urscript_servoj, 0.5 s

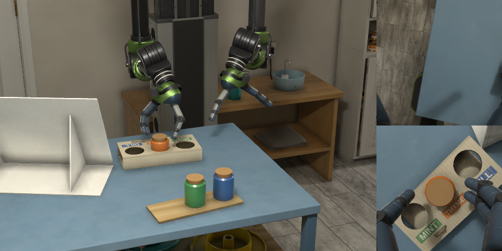R joints 8 -7 123 20 -74 118, 511 -280 92, 31 -30 -90, -69 -73 0, 76, tips 0 -47 145, 12 46 146, -12 46 147. L joints -30 -1 120 19 -83 122, 466 2 94, 33 10 -94, 11 -99 -7, 126, tips 0 102 127, 12 -103 129, -12 -102 129. Torso joints 671. Base. Camera 2184 -733 807, -88 29 -37, 31 95 -1
servoj([0.1408, -0.1251, 2.1544, 0.3543, -1.2980, 2.0580]) # right
rq_move(101) # right
set_thumb([0.000, -0.047, 0.145]) # right
set_index([0.012, 0.046, 0.146]) # right
set_middle([-0.012, 0.046, 0.147]) # right
servoj([-0.5168, -0.0230, 2.0947, 0.3317, -1.4459, 2.1226]) # left
rq_move(0) # left
set_thumb([0.000, 0.102, 0.127]) # left
set_index([0.012, -0.103, 0.129]) # left
set_middle([-0.012, -0.102, 0.129]) # left
set_torso([0.671])
set_base([0.000, 0.000, 0.0000])

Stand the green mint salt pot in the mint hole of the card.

servoj([0.1020, 0.1448, 1.9987, 0.3187, -1.3961, 2.1303]) # right
rq_move(99) # right
set_middle([-0.012, 0.047, 0.147]) # right
set_thumb([0.000, 0.103, 0.127]) # left
set_base([0.000, 0.000, 0.0002])
